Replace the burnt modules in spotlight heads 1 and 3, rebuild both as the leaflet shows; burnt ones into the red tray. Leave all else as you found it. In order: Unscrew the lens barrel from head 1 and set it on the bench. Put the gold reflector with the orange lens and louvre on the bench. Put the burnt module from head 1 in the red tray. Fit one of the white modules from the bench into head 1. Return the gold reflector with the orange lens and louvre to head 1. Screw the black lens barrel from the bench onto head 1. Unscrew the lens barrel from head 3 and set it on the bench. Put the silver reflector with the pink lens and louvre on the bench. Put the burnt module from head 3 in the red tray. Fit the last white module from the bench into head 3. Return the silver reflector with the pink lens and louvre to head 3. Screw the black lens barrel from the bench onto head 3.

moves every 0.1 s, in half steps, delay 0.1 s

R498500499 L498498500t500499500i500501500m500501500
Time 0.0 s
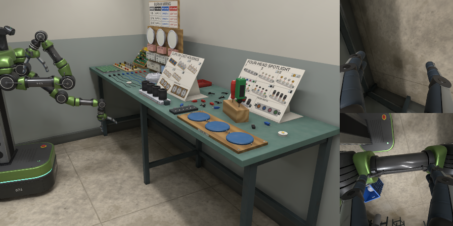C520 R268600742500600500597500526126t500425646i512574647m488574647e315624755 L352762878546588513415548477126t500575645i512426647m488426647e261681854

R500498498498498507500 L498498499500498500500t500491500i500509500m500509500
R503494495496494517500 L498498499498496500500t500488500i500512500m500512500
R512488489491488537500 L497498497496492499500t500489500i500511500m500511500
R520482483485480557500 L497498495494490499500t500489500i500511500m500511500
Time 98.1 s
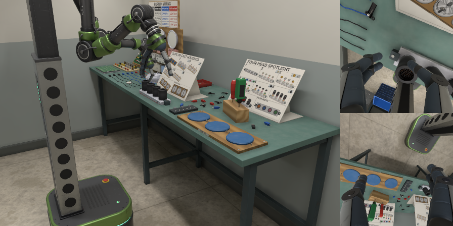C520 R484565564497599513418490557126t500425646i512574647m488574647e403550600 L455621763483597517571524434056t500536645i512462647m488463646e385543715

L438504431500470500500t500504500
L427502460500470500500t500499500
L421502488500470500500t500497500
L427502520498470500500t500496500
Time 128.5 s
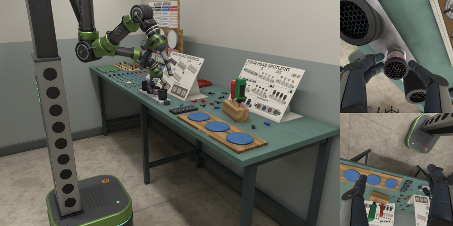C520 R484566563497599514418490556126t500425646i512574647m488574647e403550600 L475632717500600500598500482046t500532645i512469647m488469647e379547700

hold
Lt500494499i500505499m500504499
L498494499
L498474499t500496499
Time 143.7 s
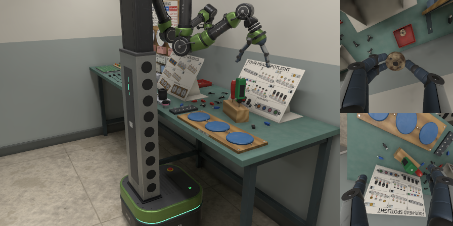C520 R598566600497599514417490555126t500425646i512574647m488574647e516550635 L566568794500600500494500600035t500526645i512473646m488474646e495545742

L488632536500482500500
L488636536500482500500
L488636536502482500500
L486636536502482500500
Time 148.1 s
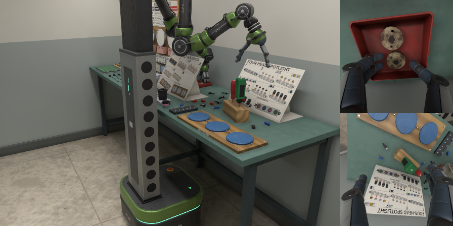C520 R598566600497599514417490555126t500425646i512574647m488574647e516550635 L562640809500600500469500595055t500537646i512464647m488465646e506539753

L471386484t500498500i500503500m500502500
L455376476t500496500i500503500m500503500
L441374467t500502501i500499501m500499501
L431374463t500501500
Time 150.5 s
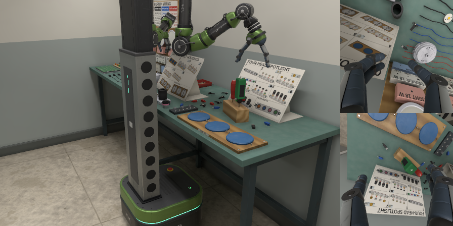C520 R598565600497599514417490555126t500425646i512574647m488574647e516550635 L483580807501600499429501571050t500534646i512467647m488467646e464549719

L379568560502462501500
L379568560500462502500
L379568560500460502500
L379568560500460502500
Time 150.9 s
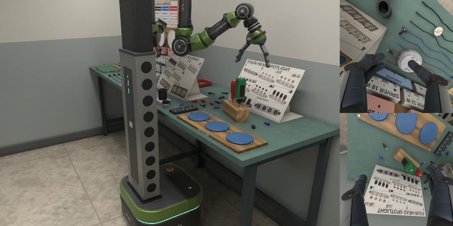C520 R598565600497599514417490555126t500425646i512574647m488574647e516550635 L465591817501600500416501554050t500534646i512467647m488467646e468550722

L379568560502460501500
L379568560502460501500
L379568560502460501500
L380568558500460502500
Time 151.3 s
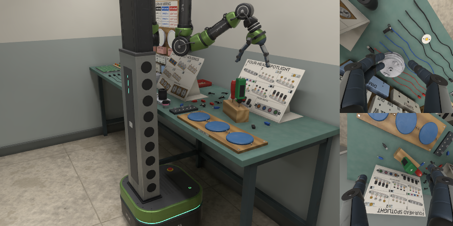C520 R598565600497599514417490555126t500425646i512574647m488574647e516550635 L448600825501600500407501537050t500534646i512467647m488467646e468550733

L385566553500458502500
L393564540500456502500
L409560524500452500500
L429554505502452500500
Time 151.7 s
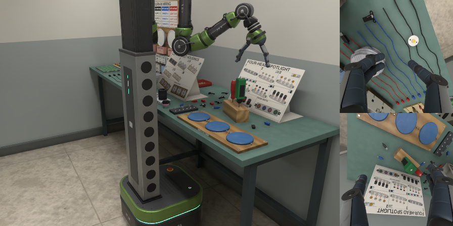C520 R597565600497599514417490555126t500425646i512574647m488574647e516550635 L428613835501600500401501512050t500534646i512467647m488467646e464548747

L446548490501450498500
L456544482500450500500
L462540478500450502500
L466540477499452502500
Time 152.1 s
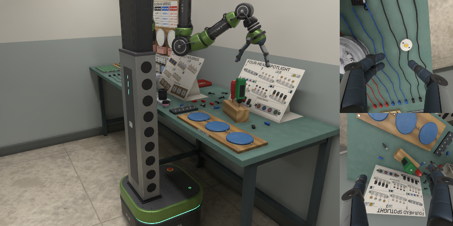C520 R597565600497599514417490555126t500425646i512574647m488574647e516550635 L419621834502600501401502485050t500534646i512467647m488467646e460546755

L471534480499458504500
L475528483499466502500
L483518488499478502500
hold
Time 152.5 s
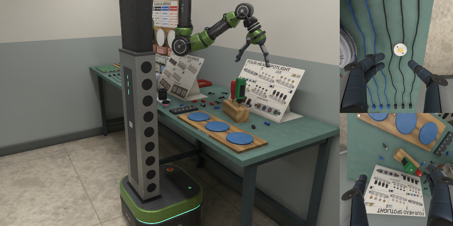C520 R597565600497599514417490555126t500425646i512574647m488574647e516550635 L414626831500600500407500463050t500534646i512467647m488467646e458544759

hold
hold
hold
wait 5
L497520495t500504500i500496500m500496500
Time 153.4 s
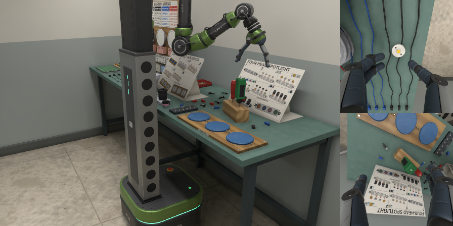C520 R597565600497599514417490555126t500425646i512574647m488574647e516550635 L414627830500600500408500460050t500534646i512467647m488467646e457543761

L496542491502498500500
L495568487
L495580487
L495574489
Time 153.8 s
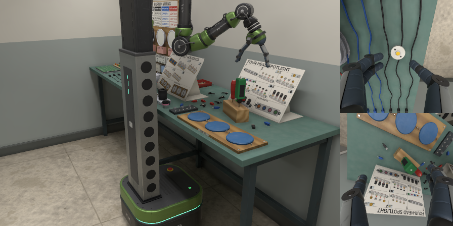C520 R597565600497599514417490555126t500425646i512574647m488574647e516550635 L413632830500600500409500459056t500538645i512464647m488464646e456543762

L496556493
L499534496
hold
hold
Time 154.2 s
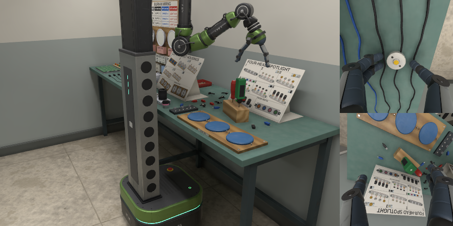C520 R597565600497599514417490555126t500425646i512574647m488574647e516550635 L413643829500600500409500459057t500538645i512463647m488463646e454540768

hold
hold
hold
Lt500492500i500508500m500508500
Lt500488500i500512500m500512500
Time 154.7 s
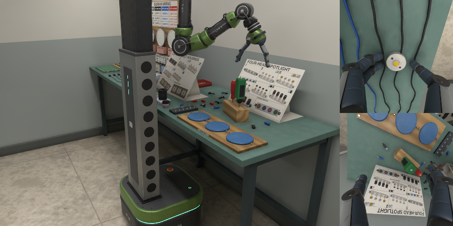C520 R597565600497599514417490555126t500425646i512574647m488574647e516550635 L413643829500600501409500459057t500538645i512463646m488463646e454540768

Lt500488500i500512500m500512500
Lt500497500i500501500m500502500
Lt500494498i500504499m500504499
Lt500490497i500507498m500507498
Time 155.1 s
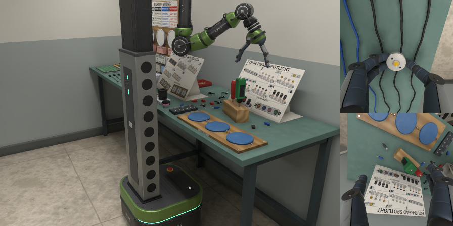C520 R597565600497599514417490555126t500425646i512574647m488574647e516550635 L413643829500600501409500459039t500529646i512473647m488474647e454540768

L504488499t500489497i500508498m500508498
L511468502i500508498m500508498
L531446509500498500500m500509498
L558430517500496500500
